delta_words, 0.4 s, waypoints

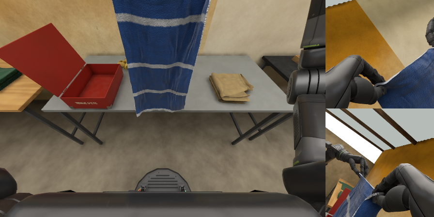R 127 -31 389, -82 57 7, -57 -82 5, 0, tips 15 40 125, 22 51 126, 4 51 127, -12 47 122, -28 49 109. L -112 -32 387, 46 58 67, -32 82 -48, 0, tips 14 -41 124, 22 -52 126, 6 -54 127, -13 -47 121, -28 -49 110. Base. Head 0 51. Camera 600, 0 79 61, 100 0 0

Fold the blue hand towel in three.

R right 0t507542475i496474487m502485491r500501500l500501500 L right 0 tipaway 0t506460476i497526487m499515492r500500500l500500500 B500500500 E500502
